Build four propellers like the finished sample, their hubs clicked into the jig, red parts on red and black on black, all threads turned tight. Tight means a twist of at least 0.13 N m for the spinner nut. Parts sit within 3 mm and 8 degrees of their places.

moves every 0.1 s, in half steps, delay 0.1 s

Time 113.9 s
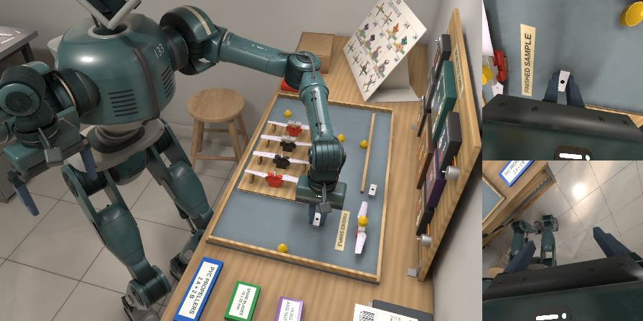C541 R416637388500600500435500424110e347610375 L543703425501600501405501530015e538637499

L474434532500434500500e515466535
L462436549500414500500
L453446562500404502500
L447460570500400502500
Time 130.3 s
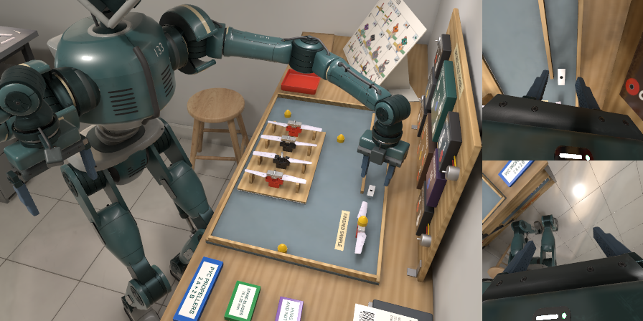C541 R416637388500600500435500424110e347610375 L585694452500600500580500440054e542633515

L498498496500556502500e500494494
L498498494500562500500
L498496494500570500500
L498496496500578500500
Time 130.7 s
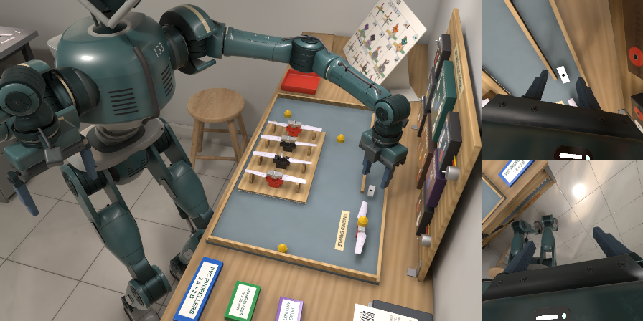C541 R416637388500600500435500424110e347610375 L584693451500600500549500413054e542633514

L496496494500578500500
L496498494500572500500e500492498
L498498496500562500500
L500498496498552500500
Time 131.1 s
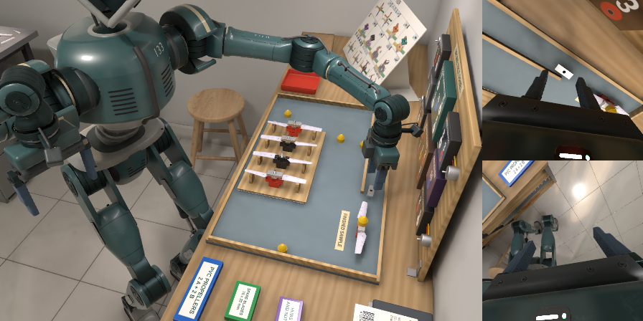C541 R416637388500600500435500424110e347610375 L583692450500600500497500400054e542632513

L498500496500542502500
L498502496500534502500
L498506498500528500500
L498510500500520500500
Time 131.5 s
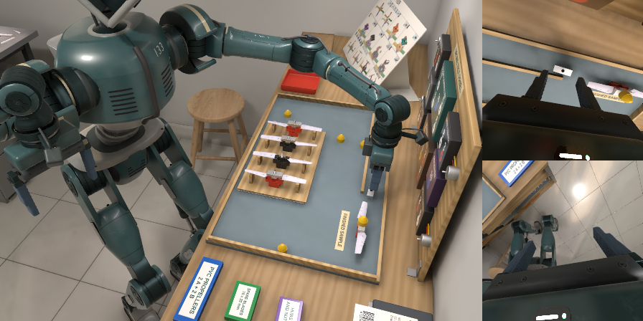C541 R416637388500600500435500424110e347610375 L583692450500600500468500405054e542632513

L500508500500510500500
L500504498
hold
hold
L500518500
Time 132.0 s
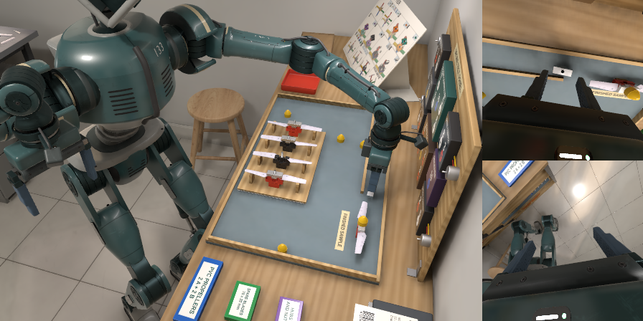C541 R416637388500600500435500424110e347610375 L583694449500600500461500408054e542633512

L500536500498500498500
L500546500
L500540500
L500524500
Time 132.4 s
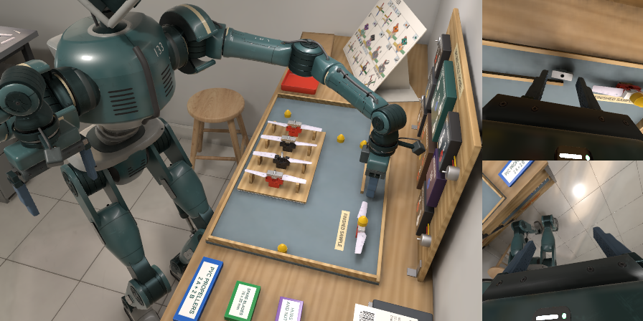C541 R416637388500600500435500424110e347610375 L583700449500600499461500408054e541635513

hold
hold
L500498500500500500460
L500498500500500500460
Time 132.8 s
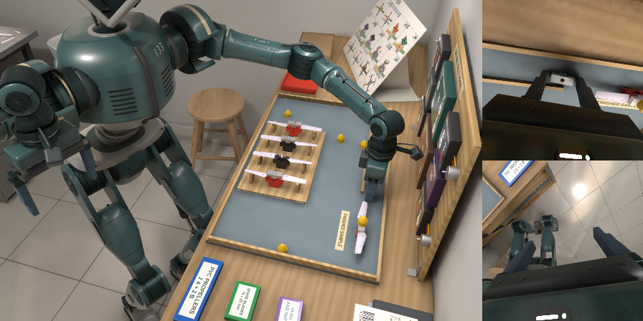C541 R416637388500600500435500424110e347610375 L583703449501600499461500408054e541637512

L500498500500500500460
L500500500500500500460
L500500500500500500490
L500500500500500500490
L500500500500500500490
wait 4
L496480500500502500500
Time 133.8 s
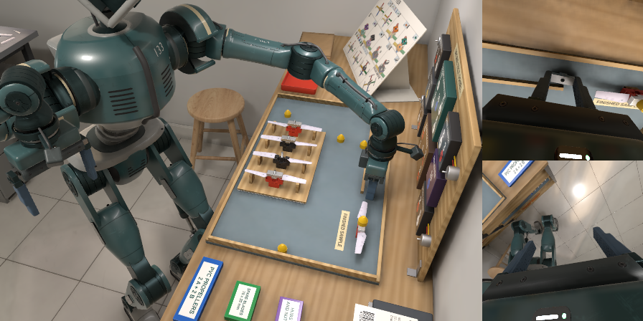C541 R416637388500600500435500424110e347610375 L583703449501600499461500408041e541637512

L488458505500510500500
L459436517500536500500e510466551
L426430534500562500500e510462579
L399438548500582502500
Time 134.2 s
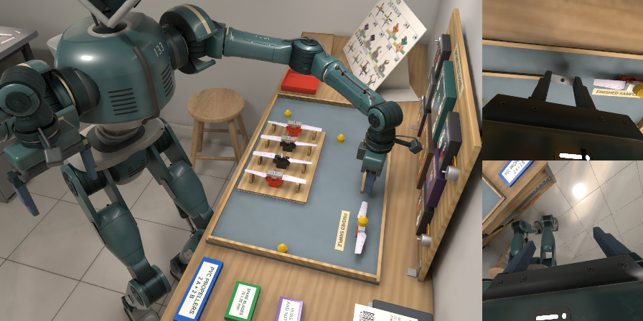C541 R416637388500600500435500424110e347610375 L579695451501600499451500413041e542633517

L386452555502592502500
L378464558502596502500
L376472558502596502500
L374480558502594502500
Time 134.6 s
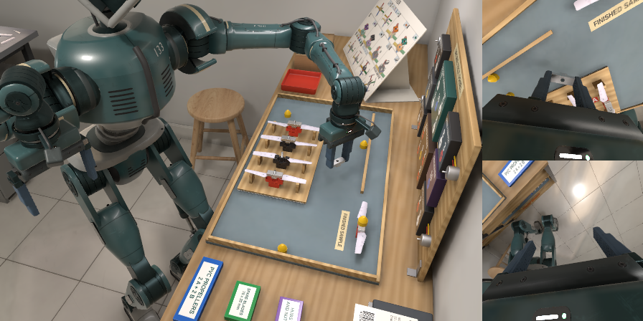C541 R416637388500600501435500424110e347610375 L557684461501600499409501458041e542629536

L378486556500590502500e486486555
L392496550500574502500
L413508541502554502500
L448522524502530502500
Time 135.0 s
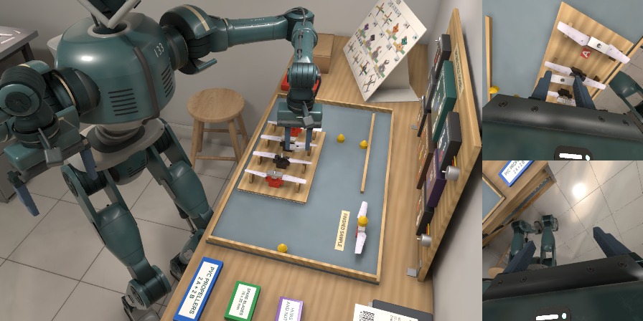C541 R416638388500600501435500424110e347610375 L535681471501600499401501513041e539626548

L477528510
L492520503500502502500
hold
hold
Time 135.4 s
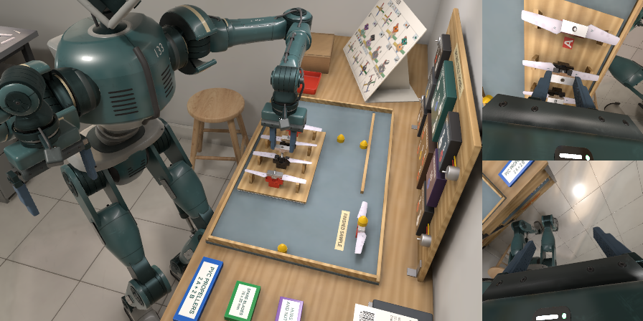C541 R416637388500600500435500424110e347610375 L525686476500600500405500531041e538628550

hold
L500506500
L500512500
L500514500
L500514500
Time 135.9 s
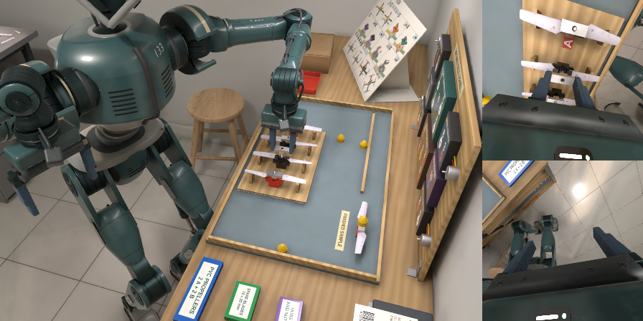C541 R416637388500600500435500424110e347610375 L525687476500600500405500531041e538628550

L500518500
L500520500
L500520500
L500518500
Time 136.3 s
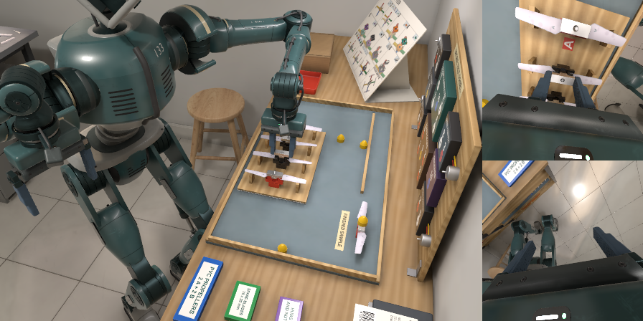C541 R416637388500600500435500424110e347610375 L525690476500600500405500531041e538630550

hold
hold
hold
L500504500500498502510
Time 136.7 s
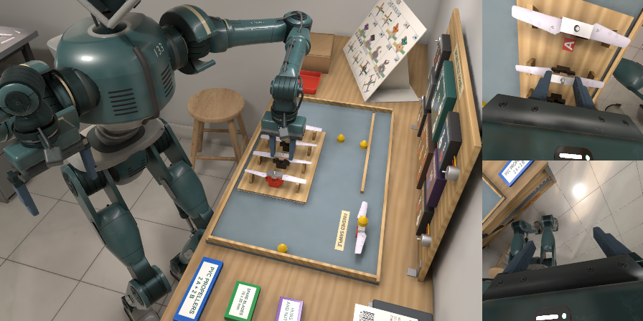C541 R416637388500600500435500424110e347610375 L525692476500600500405500531041e538630550

L500506500500498500509
L500504500500500500500
hold
L502494502
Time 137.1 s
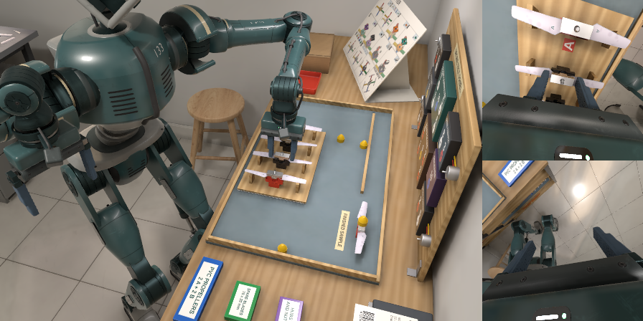C541 R416637388500600500435500424110e347610375 L525692476500600500405500531050e538630550

L502478502
L517466511500490500500
L542464529500472500500
L572474549500448500484
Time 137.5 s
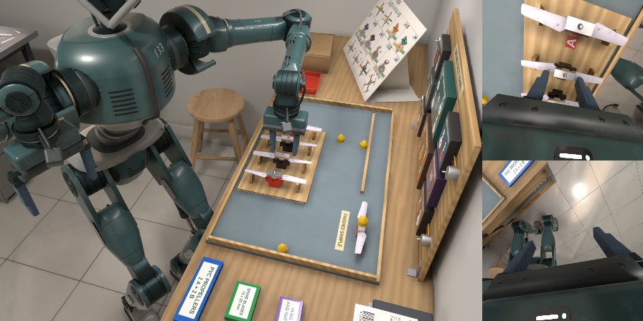C541 R416637388500600500435500424110e347610375 L527688477500600500403500526050e538629551

L591488561500428500500
L602500568500416500500
L606506570502414500500
L606510570502414500500
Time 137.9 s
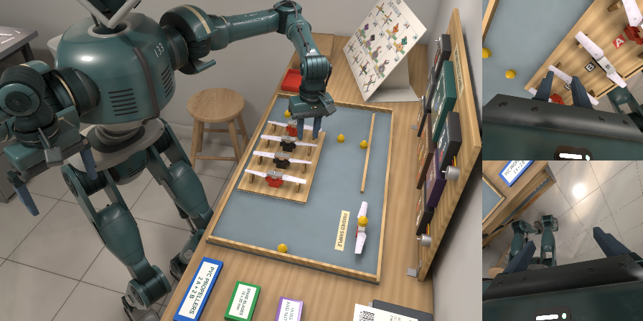C541 R416637388500600500435500424110e347610375 L544685488499600499402499482034e532627563

L606516570502414498500
L597522565500422498500
L580526554500436498500
L557528540500456500500
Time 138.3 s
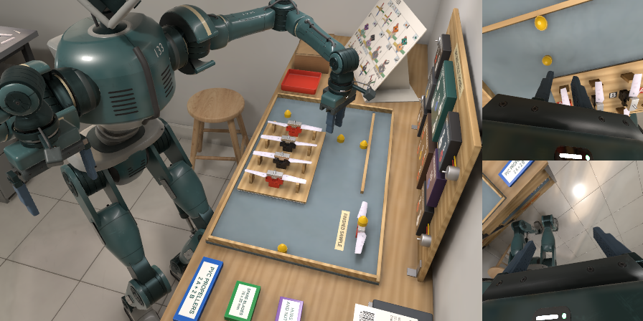C541 R416637388500600500435500424110e347610375 L568689504499600499434499425034e529626569

L532530522502480500500
L513524507502494498500
L504512500500500498500
hold
